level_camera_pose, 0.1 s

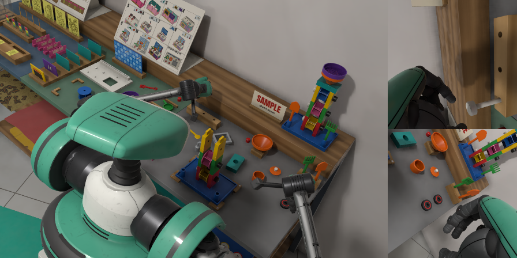R 378 887 678, 25 96 -7, 24 1 97, 21, tips 15 29 125, 24 64 125, 6 65 126, -10 40 66, -22 39 59. L 106 962 1268, -29 63 72, -93 -1 -37, 20, tips 15 -22 125, 15 -72 126, 6 -43 75, -10 -40 66, -22 -39 60. Base. Camera 1079, 7 67 73, 99 -10 0
R594722419525596493524501597021t500500500i500500500m500500500r500500500l500500500 L526740567471563572407499463020t500500500i500500500m500500500r500500500l500500500 B500500500

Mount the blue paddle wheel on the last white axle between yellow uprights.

Rt500499500 L527746567471563572407499464020l501500500
